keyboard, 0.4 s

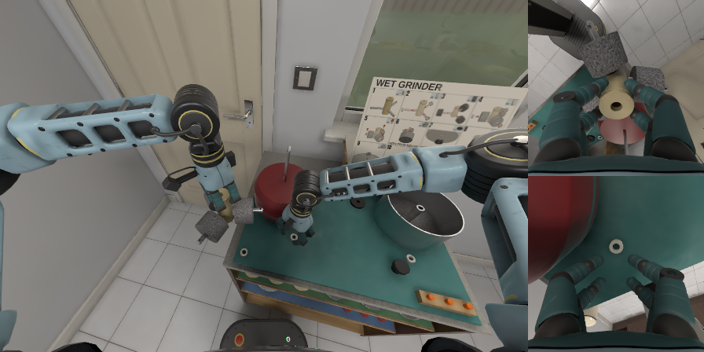R 94 544 254, -4 100 -4, 71 0 -70, 31, tips 19 -24 131, 19 24 131, -19 23 131, -19 -23 131. L -102 351 250, 0 100 0, -60 0 80, 18, tips 19 18 130, 19 -17 130, -19 -16 130, -19 16 130. Base. Camera 1441, 0 73 68, 100 0 0

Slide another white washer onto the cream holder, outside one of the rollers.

R> d1 f39 s1 l1 L> x15
